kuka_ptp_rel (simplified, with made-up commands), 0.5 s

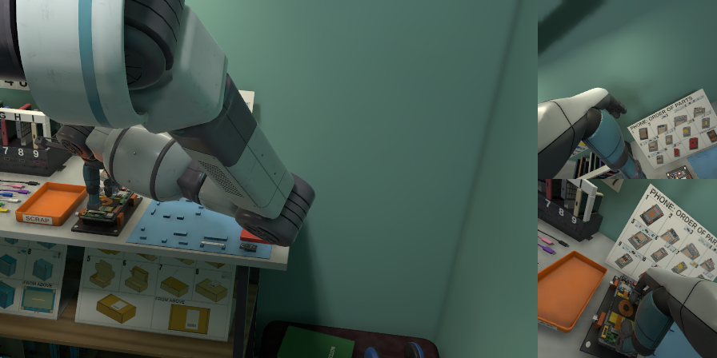R joints 45 27 -65 109 7 -89 74, 592 -6 45, -1 -1 -100, 99 -17 0, 23, tips 25 28 133, 25 88 135, 8 54 91. L joints 88 23 -55 101 47 -105 58, 726 -4 509, 0 0 -100, -100 0 0, 119, tips 22 14 152, 30 -130 154, 6 -130 154. Torso joints 553. Camera -634 -375 707, 91 -1 -42, 2 -100 7

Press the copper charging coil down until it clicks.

R: PTP_REL {A1 -0.57, A2 0.48, A3 -0.57, A4 1.28, A5 0.91, A6 -0.74, A7 0.91}
R: GRIP(22.5)
L: PTP_REL {A1 0.10, A2 -0.01, A3 0.03, A4 0.01, A5 0.01, A6 -0.05, A7 -0.01}
